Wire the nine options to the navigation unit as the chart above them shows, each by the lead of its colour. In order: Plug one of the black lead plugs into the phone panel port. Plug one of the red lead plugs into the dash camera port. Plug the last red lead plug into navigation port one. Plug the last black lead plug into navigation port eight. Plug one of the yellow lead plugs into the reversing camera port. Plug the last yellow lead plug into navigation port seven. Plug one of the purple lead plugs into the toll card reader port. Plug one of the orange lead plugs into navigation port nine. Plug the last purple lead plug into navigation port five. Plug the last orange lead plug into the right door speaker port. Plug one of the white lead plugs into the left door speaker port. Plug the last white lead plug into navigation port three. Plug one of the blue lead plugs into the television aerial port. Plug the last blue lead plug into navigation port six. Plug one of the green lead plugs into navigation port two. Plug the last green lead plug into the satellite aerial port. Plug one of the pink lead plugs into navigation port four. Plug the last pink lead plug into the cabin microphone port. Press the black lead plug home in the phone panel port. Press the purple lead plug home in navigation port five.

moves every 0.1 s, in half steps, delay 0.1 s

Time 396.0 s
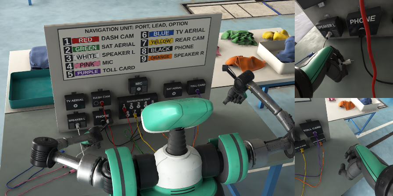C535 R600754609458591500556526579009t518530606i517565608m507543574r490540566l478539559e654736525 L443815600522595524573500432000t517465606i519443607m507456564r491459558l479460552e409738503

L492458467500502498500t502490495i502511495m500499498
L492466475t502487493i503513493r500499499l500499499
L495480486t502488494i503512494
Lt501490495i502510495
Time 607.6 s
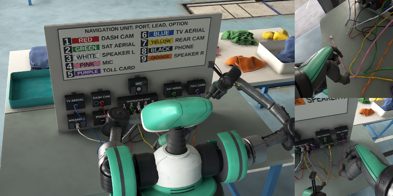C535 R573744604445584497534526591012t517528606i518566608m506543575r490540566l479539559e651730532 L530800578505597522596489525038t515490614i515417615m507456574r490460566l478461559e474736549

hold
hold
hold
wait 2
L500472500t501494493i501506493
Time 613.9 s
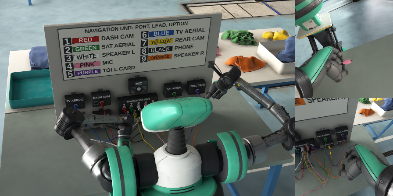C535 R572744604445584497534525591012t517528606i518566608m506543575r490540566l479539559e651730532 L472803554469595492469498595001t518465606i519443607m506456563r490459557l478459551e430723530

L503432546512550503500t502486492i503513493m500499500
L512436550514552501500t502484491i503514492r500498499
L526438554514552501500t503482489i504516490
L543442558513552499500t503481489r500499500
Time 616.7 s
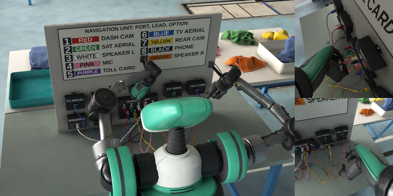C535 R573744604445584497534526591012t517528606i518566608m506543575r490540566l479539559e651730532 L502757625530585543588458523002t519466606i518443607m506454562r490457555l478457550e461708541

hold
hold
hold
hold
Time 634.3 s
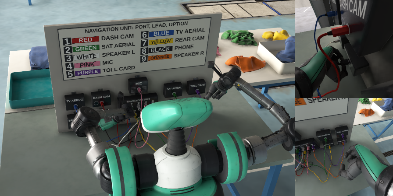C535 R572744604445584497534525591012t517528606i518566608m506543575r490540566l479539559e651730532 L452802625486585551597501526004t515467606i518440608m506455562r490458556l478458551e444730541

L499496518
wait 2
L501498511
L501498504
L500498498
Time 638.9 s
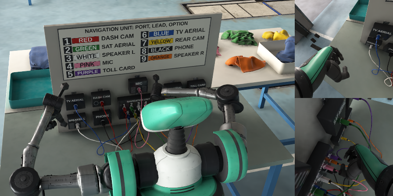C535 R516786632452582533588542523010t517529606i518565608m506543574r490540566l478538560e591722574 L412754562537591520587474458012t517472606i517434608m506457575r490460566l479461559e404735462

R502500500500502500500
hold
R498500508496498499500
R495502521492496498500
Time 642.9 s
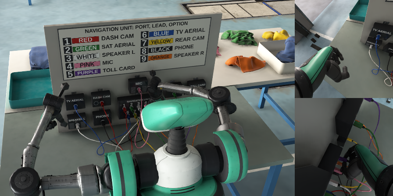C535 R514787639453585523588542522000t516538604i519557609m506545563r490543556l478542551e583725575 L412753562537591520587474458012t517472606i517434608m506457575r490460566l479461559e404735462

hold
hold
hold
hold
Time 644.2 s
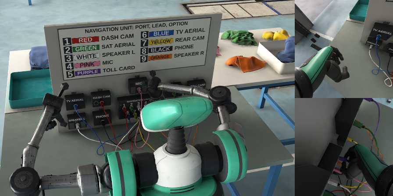C535 R514787639453585523588542523000t517536606i518559609m506543568r490541560l479540554e584725575 L412754562537591520587474458012t517472606i517434608m506457575r490460566l479461559e404735462

Rt501496500i500504499m500500505r500500502l500500502
Rt501500499i500501500m500500503r500500501l500500502
R501500496i500499500l500500501
R504498483506502501500
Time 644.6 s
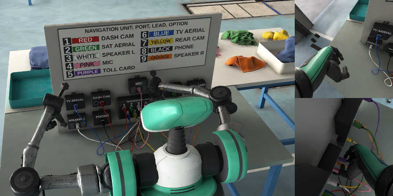C535 R514787639453585523588542523011t518528607i518566607m506543574r490540565l479539559e584724575 L412754562537591520587474458012t517472606i517434608m506457575r490460566l479461559e404735462

R507496471512504503500
R511496466514506503500i500499500
R510496469512506503500t499500500
R505498481
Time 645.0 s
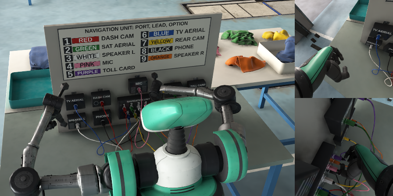C535 R515786634452583530588542523010t518529606i517565608m506543574r490540566l479539559e589723575 L412754562537591520587474458012t517472606i517434608m506457575r490460566l479461559e404735462

R501500494502502500500
hold
hold
hold
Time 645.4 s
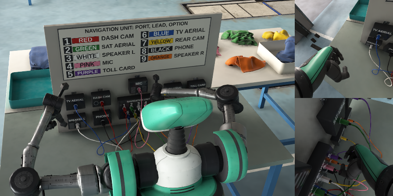C535 R516786632452581533588542523010t517529606i518565608m506543574r490540566l479539559e591722575 L412754562537591520587474458012t517472606i517434608m506457575r490460566l479461559e404735462

hold
R499500498
hold
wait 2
R510488476500500498500
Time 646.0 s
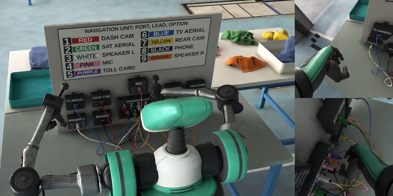C535 R516786632452581533588542523010t517529606i518565608m506543574r490540566l479539559e591722575 L412754562537591520587474458012t517472606i517434608m506457575r490460566l479461559e404735462

R518474453501500494500e527474490
R526464437502500492500e530464487
R528462429502500492500
R531458425502496492500
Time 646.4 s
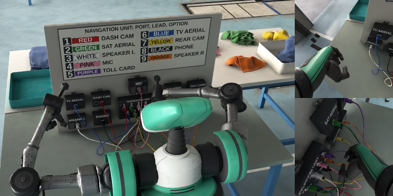C535 R519782624455583534589539523010t517529606i518565608m506543574r490540566l479539559e595718573 L412754562537591520587474458012t517472606i517434608m506457575r490460566l479461559e404736462

R535458426500490492500
R548456425499478489500
R562454427497466489500
R584458453496466493500
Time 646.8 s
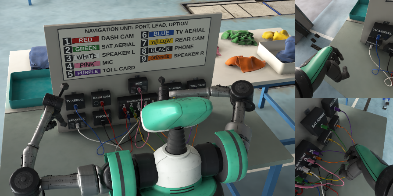C535 R527774608457585531589534531010t517529606i518565608m506543574r490540566l479539559e606713569 L412754562537591520587474458012t517472606i517434608m506457575r490460566l479461559e404736462

R605468485497472495500
R617478511497478495500
R617484526497484495500e596532429
R616486529499488496500
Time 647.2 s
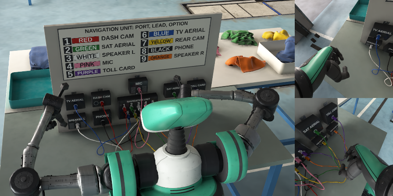C535 R547766603455587520582531549010t517529606i518565608m506543574r490540566l479539559e629716557 L412753562537591520587474458012t517472606i517434608m506457575r490460566l479461559e404736462

R614486529499488498500
R614486529499488498500
R616486531499488496500
R616484529499488496500
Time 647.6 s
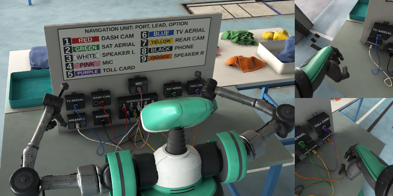C535 R571764609454588515577530556010t517529606i518565608m506543574r490540566l479539559e645725542 L412753562537591520587474458012t517472606i517434608m506457575r490460566l479461559e404736462

R611482524499484496500
R595472508501474494500
R573462490502464492500
R546462481500466492500
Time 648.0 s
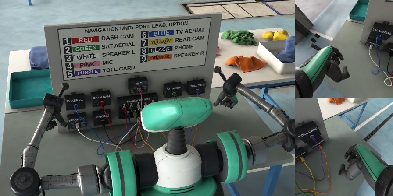C535 R594760614455589509570528566010t517529606i518565608m506543574r490540566l479539559e652734530 L412753562537591520587474458012t517472606i517434608m506457575r490460566l479461559e404736462

R525472482500474494500
R509486490499486496500
R503494497500494500500
hold
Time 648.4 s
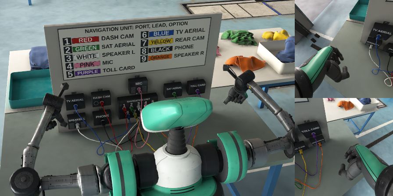C535 R601754610458591501557526578010t517529606i518565608m506543574r490540566l479539559e654736525 L412753562537591520587474458012t517472606i517434608m506457575r490460566l479461559e404736462

hold
hold
L500500500
hold
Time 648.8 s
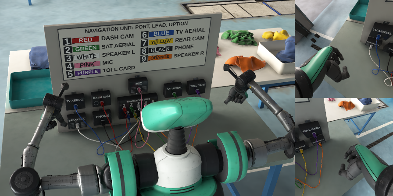C535 R602754610458591501556526579010t517529606i518565608m506543574r490540566l479539559e654736525 L412753562537591520587474458012t517472606i517434608m506457575r490460566l479461559e404736462

hold
hold
hold
hold
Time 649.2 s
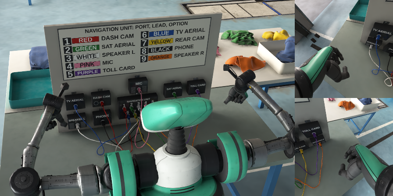C535 R602754610458591501556526578010t517529606i518565608m506543574r490540566l479539559e654736525 L412754562537591520587474458012t517472606i517434608m506457575r490460566l479461559e404736462

hold
hold
hold
hold
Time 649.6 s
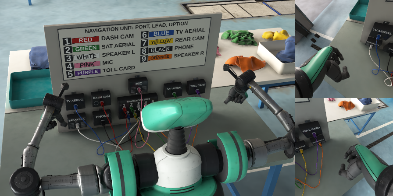C535 R602754610458591501556526578010t517529606i518565608m506543574r490540566l479539559e654736525 L412754562537591520587474458012t517472606i517434608m506457575r490460566l479461559e404736462

done
